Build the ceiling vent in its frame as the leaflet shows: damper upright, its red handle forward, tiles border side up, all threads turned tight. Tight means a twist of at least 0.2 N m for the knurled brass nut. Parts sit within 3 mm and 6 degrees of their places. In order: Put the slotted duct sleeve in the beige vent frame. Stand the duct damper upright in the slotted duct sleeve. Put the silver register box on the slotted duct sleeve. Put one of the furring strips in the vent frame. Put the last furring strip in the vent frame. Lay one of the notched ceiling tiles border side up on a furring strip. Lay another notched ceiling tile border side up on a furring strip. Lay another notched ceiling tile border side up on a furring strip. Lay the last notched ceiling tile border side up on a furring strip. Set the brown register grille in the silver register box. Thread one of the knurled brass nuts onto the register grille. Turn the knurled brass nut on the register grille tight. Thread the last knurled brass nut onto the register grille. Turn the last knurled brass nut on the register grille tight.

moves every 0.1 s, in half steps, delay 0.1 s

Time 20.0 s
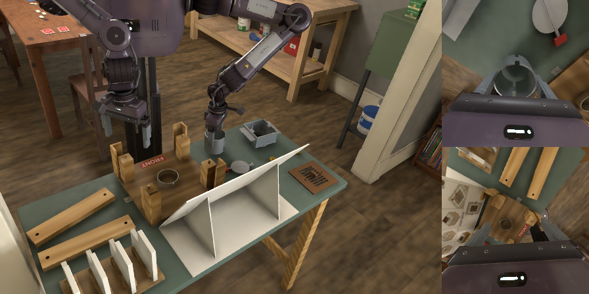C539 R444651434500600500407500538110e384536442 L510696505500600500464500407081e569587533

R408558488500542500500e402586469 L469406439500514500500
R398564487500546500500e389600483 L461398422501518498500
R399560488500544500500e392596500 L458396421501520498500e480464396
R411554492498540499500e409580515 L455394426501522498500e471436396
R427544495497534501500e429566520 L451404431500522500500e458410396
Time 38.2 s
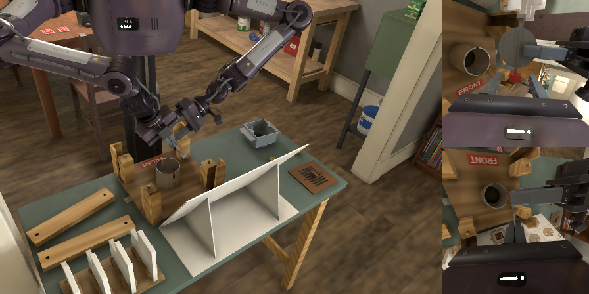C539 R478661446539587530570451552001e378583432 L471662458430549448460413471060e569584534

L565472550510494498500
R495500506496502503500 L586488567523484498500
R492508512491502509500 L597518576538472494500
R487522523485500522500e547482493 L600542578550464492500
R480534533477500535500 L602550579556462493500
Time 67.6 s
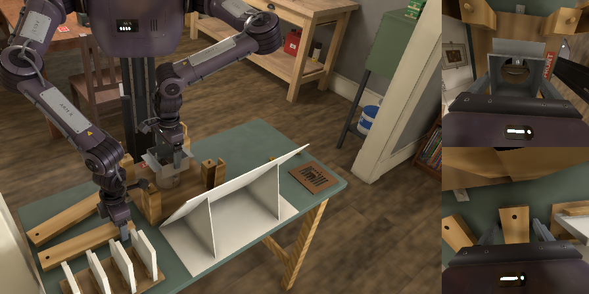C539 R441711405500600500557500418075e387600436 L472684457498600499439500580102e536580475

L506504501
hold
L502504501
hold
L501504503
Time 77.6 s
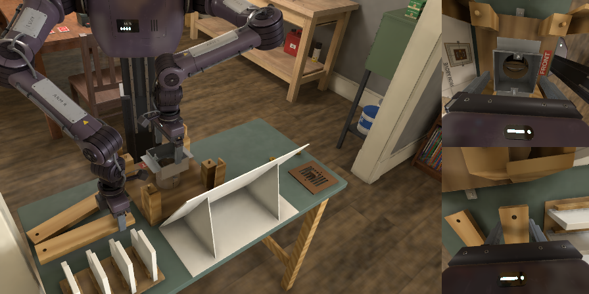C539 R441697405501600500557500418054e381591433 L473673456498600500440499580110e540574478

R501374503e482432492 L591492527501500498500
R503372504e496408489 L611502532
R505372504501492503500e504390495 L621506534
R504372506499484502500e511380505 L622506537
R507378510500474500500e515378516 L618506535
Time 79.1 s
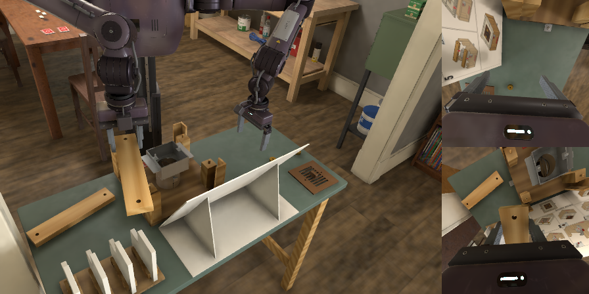C539 R452640414500600501591500540054e385544438 L541675476499600500440500580110e570573537

R523498522498410499500 L497498501
R522498524498410499500
R522498524500408500500e535478514
R522498524500410500500e536476517
R520500523498414499500
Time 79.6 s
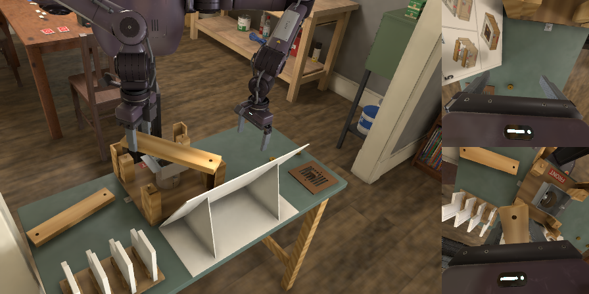C539 R460640421500600500518500598054e395537442 L541675477500600500440500580110e570574537

R519504520498422499500
R516512518501432498500
R513528515501442498500
R510546511501452498500
R507562510500466500500
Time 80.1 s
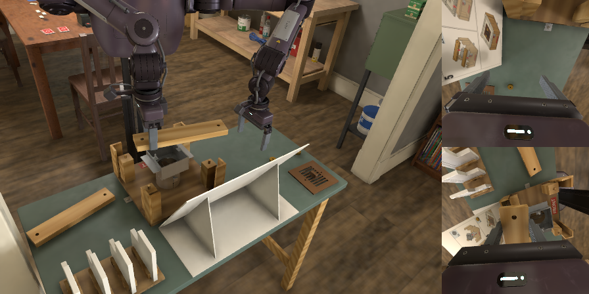C539 R465644426500600500456500590054e400536444 L541675477500600500440500580110e570573537

R502574505498482499500e527550480
R498580504499492497500e517566473
R498582504e507574470
R496572503e509572476
R497558501e509558485
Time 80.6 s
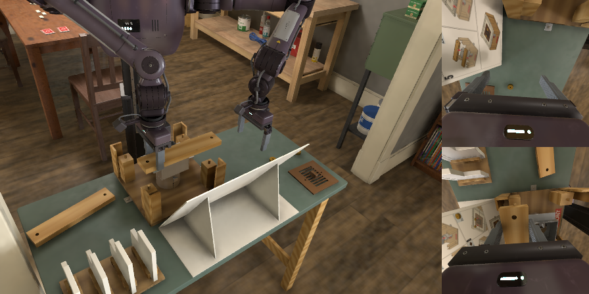C539 R466665427500600500441500581054e406550438 L541675476500600500440500580110e570573537

R497542501e507546490
R498526504e502538492
R496512503e500522496
R496504503e503510499
Re504506500
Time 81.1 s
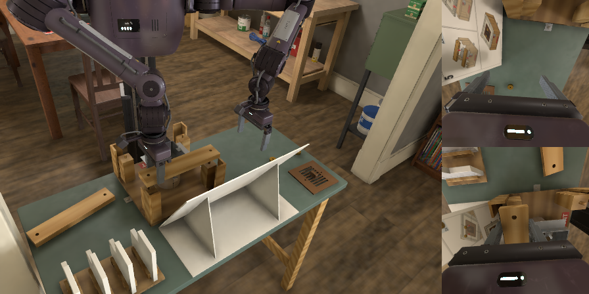C539 R466676427500600499441501581054e406561435 L541675477500600500440500580110e570573537

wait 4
R495498502 L496498500
hold
hold
R497498501502500501500
hold
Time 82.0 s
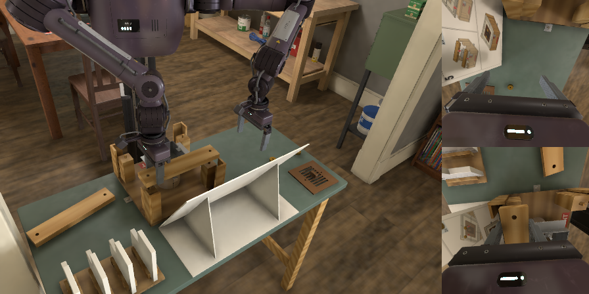C539 R466676427500600500441500581054e406561435 L541675476500600500440500580110e570573536

R499500502
R499510502
R497518501
R497522501
R497518501
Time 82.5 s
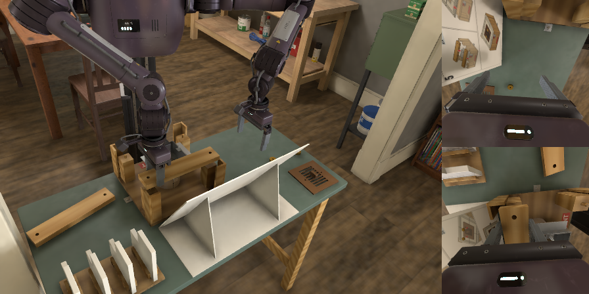C539 R466679427499600500441500581054e407563435 L541675476500600500440500580110e570573536

R497510501
hold
hold
hold
R496498503499498497500
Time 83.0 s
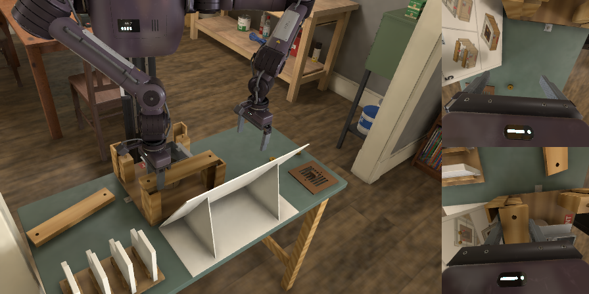C539 R466681426499600500441500581054e408564435 L541675476500600500440500580110e570573536

R496500503
R496504503
R499506502
R499508502
R496508503
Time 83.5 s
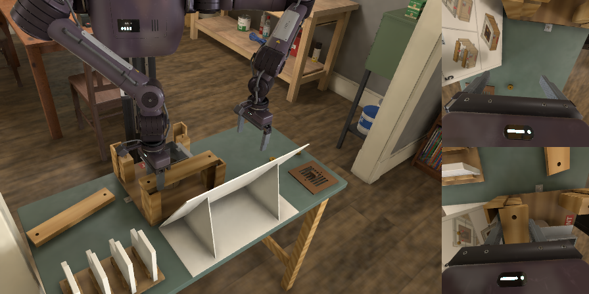C539 R466683427500600500441500580054e408565435 L541675476500600500440500580110e570573536

R496508503
R496508503
R496506503
hold
R497500501
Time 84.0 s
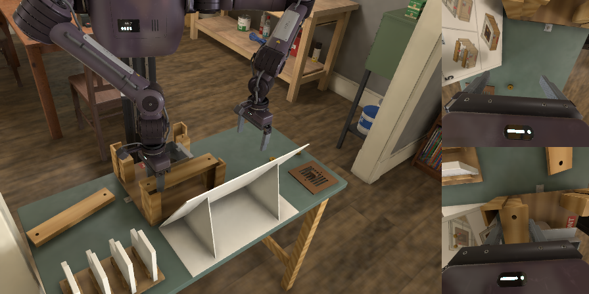C539 R466685427500600500441501581054e408567435 L541675476500600500440500580110e570573536

hold
hold
R499500502500500500512
hold
hold
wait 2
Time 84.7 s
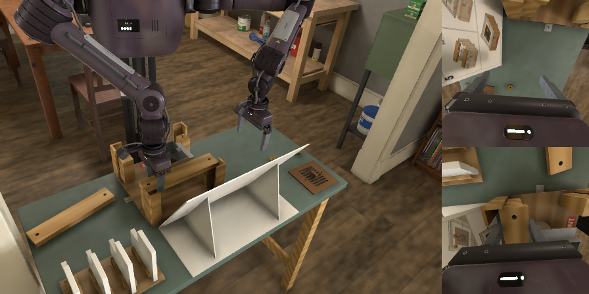C539 R466685427500600499441500581054e408567435 L541675476500600500440500580110e570573536

hold
R497490501
R496474503
R493462501500504500500
R488458503500512500500
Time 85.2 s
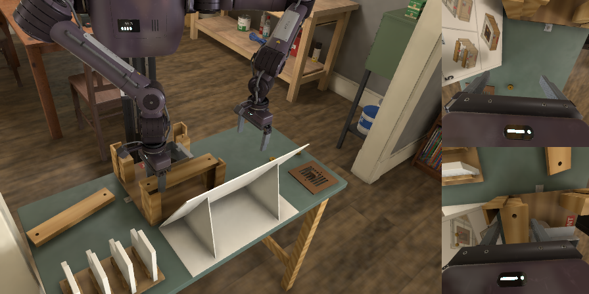C539 R466683427500600500441500581066e408565435 L541675476500600500440500580110e570573536

R479466503500528500500
R464486505500550500500
R451502506500570500500
R441508508501584498500
R437508508500590500500
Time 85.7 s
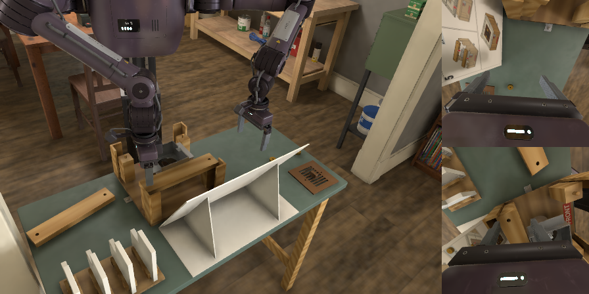C539 R457677427500600500483500599066e394565432 L541675476500600500440500580110e570573536

R437508508500592500500
R440514510500594500500
R444522507500594500500e451526501
R448530507500592500500
R451538506500592500500
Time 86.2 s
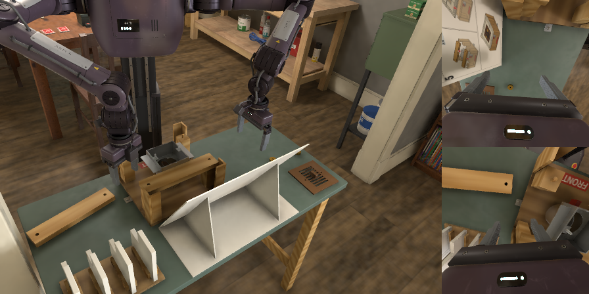C539 R442681429500600500559500580066e380571431 L541674476500600500440500580110e570573536

R453542507500592500500
R453542507500592500500
R455542506500592500500
R457542506500590500500
R460538505500582500500e472532513
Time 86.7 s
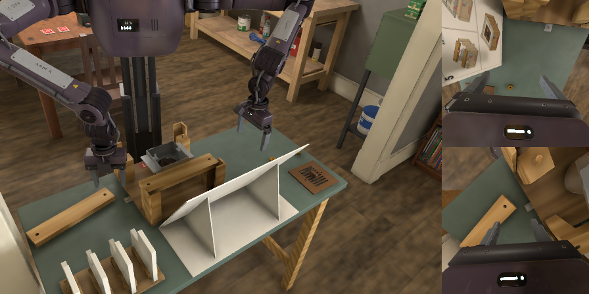C539 R428693430500600500600500495066e365585435 L541675476500600500440500580110e570573536

R463532505500572500500e477522511
R470526503500560500500
R476522504500548500500
R483516503500534500500
R489510504500522500500
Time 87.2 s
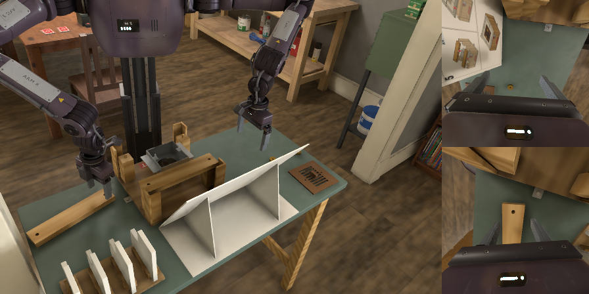C539 R421701431500600501582501443066e360589438 L541674476500600500440500580110e570573537

R493504501498512499500
hold
R499498502500500500500
hold
hold
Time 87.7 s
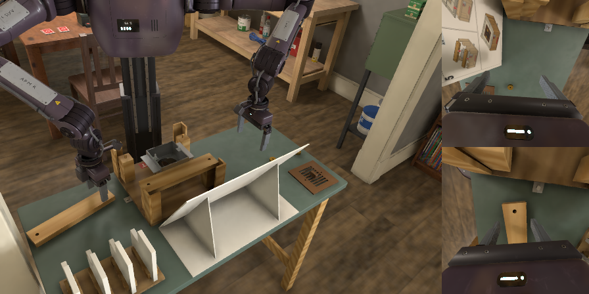C539 R419703431500600500575500434066e358591438 L541675476500600500440500580110e570573537

hold
R497508501500500500509
R497516501
R497526501
R499532502
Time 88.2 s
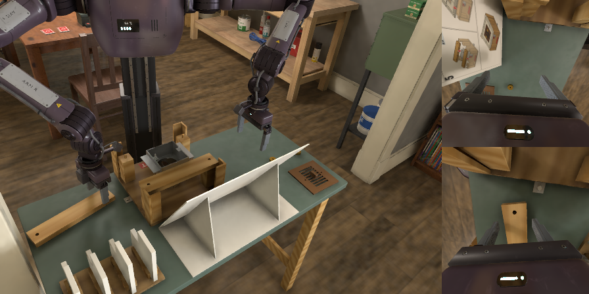C539 R419705431500600501575500434075e359592438 L541675476500600500440500580110e570573536

R499530502498500499500
R499522502
R497510501
R497502501
hold
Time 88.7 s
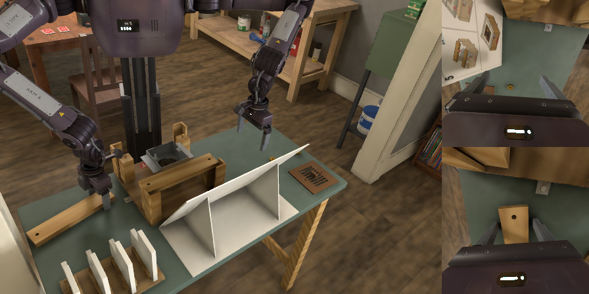C539 R419711431500600500575500434075e361595439 L541675476500600500440500580110e570573537

hold
R498500504500500500465
hold
hold
R497498501
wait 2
